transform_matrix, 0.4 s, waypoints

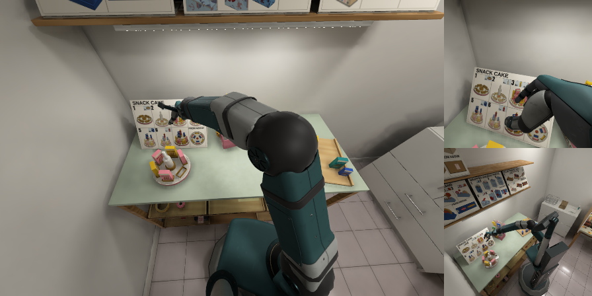R 429 590 298, -17 59 -79, 96 27 0, 22, tips 15 21 124, 16 73 126, 6 43 74. Base. Head 19 54. Camera 9 197 774, 56 19 -80, 33 -95 0
matrix: -0.217 0.962 -0.168 0.429 0.761 0.274 0.588 0.590 0.612 0.000 -0.791 0.298; gripper: 0.022; thumb: 0.015 0.021 0.124; index: 0.016 0.073 0.126; middle: 0.006 0.043 0.074
base: 0.000 0.000 0.000
head: 0.331 0.934

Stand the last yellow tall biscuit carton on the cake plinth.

matrix: -0.212 0.976 -0.052 0.538 0.850 0.210 0.482 0.497 0.482 0.058 -0.874 0.378; gripper: 0.023; thumb: 0.016 0.021 0.124; index: 0.016 0.074 0.126; middle: 0.006 0.043 0.073
